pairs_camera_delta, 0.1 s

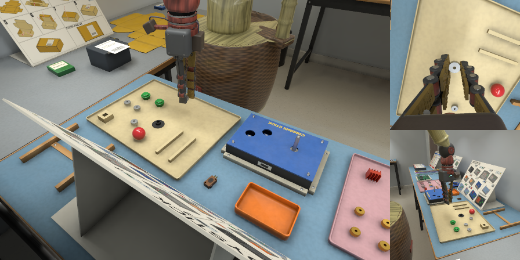R -27 -97 655, 0 75 66, -28 64 -72, 17. Camera 457, -1 -75 -66

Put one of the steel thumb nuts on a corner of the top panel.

position x=+47 y=+5 z=-6 rotation rx=-0.2 ry=-17.6 rz=-16.3 grip=-7
